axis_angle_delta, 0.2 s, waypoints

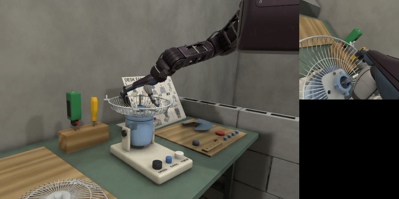R 447 -187 201, 11 2 -99, 98 15 11, 81, tips 13 -31 89, 18 110 89, 4 111 91, -11 111 88, -26 105 70. Base. Camera 92 446 363, 43 -88 -20, -89 -45 4

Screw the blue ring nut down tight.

position: 0.7 0.4 1.0; rotation: 0.21 -0.94 0.25 10.3; thumb: 0.0 0.0 0.0; index: 0.0 0.0 0.0; middle: 0.0 -0.1 -0.1; ring: 0.0 0.0 0.0; little: 0.0 0.0 0.0
base: 0.0 0.0 0.0
